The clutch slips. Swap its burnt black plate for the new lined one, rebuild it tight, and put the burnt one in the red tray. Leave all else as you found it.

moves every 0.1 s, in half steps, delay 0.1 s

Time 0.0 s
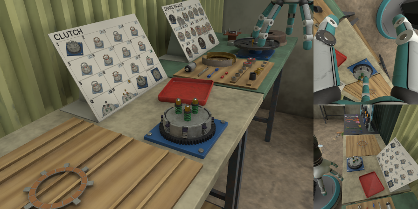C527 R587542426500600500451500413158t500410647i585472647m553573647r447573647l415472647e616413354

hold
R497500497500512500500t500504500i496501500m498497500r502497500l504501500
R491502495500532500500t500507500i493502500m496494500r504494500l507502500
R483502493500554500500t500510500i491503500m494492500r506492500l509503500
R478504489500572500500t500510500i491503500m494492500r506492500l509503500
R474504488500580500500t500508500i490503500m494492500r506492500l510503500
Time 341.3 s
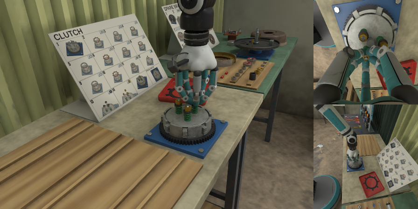C527 R522574402500600499517501599009t500488647i513495646m507511646r493509647l489497646e576433366

R501498503502608501500
R501498503502610501500
R501498503500610500500
R501498503499608502500
R501498503499608502500
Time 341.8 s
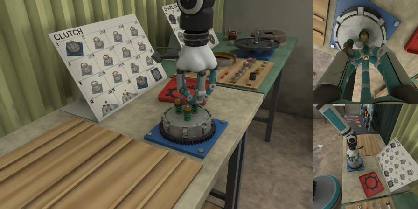C527 R522574402500600500592500539009t500488647i513495646m508510646r493509647l489496646e576433366

R501498503500608500500
R501498503500582500500
R501498503502538501500t500516490i479507485m489482487r512484487
hold
R503498503500500500500
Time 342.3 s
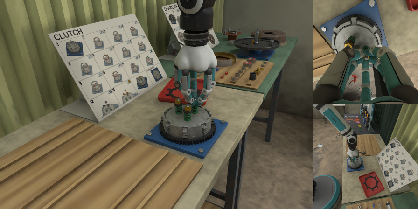C527 R522574402500600500593500464009t500488647i513495646m508510646r493510647l489497646e576433366

hold
R502498501500500500500
hold
hold
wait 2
R503498503500498500500t500509495i488504493m494489494r507491494l511503494
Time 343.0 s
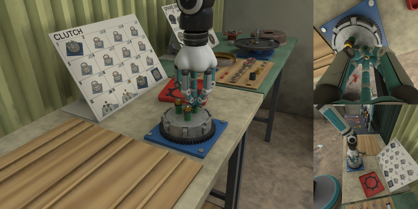C527 R522574402500600500593500464009t500488647i513495646m508511646r493510647l489497646e576433366

R503498503500494500500t500501500i499500500m499499500r501499500l501500500
R503498503502490501500t500499500i501500500m500501500r500501500l499500500
R503498503502484501500m500500499
R504500501500468500500t500499499i501500499m501500499r500500499l500500499
R502500501499450502500r500500499l500500499
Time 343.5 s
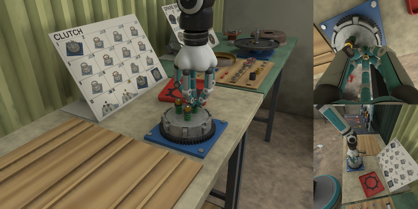C527 R522574402500600500596500473013t500486647i514495646m508513647r491511648l487496647e576433366

R502498501499426502500t500496500i504498500m503503500r499503499l497499499
R504498501500406500500i503499500m503503499l496499499
R502498501500396500500i502499500r499503499
R502498501500394500500i499500500m501500500r499501500l499500500
R502498501500394500500i499500500r499501500l499500500
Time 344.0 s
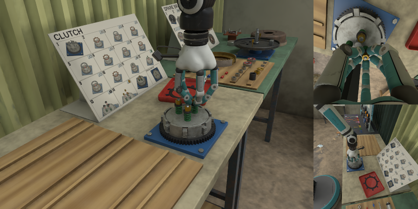C527 R522574402500600500587500549020t500482647i517494646m511515646r490514646l483495646e576433366

R503498499500396500500i500501501l499500501
R503498499500396500500
R502498501500394500500
R502498501500394500500
R504500501500396500500
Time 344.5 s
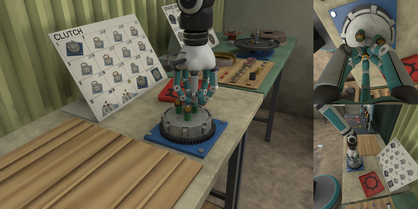C527 R521574402500600500509500600021t500482647i517494647m511515646r489515646l482494647e576433366

R504500501499396502500
R502498501499394502500
R502498501500394500500
R503498499500394500500
R503498499500394500500
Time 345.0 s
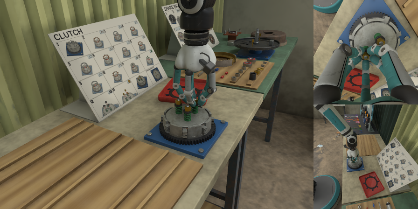C527 R522574402500600500423500564021t500482647i517495647m511515646r489515646l482494647e576433366

R502498501500396500500
R502498501500396500500
R502498501500394500500
R502498501502394501500
R502498501502396501500
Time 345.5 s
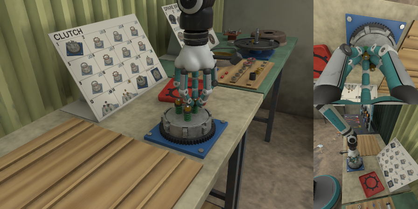C527 R522574402500600500404500472021t500482647i517495647m511515646r489515646l482494647e576433366

R503498499500396500500
R503498499500394500500
R502500501500394500500
R502498501500398500500
R502498501500430500500
